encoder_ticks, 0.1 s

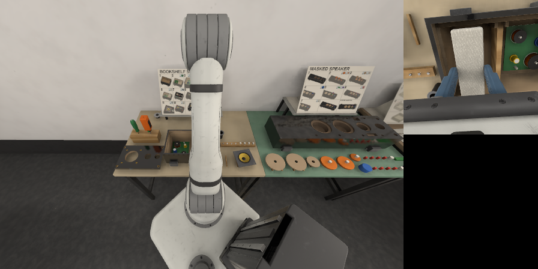R joints 44 23 136 0 21 0, 320 -253 153, 1 -1 -100, 71 71 0, 46. Torso joints 541. Base. Head -45 51. Camera -23 97 806, 45 -44 -78, -70 -71 0
2552,2306,3592,2050,2287,2052,46,541,0,0,2048,1540,2630

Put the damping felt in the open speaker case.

2550,2358,3593,2051,2235,2048,37,541,0,0,2048,1540,2630
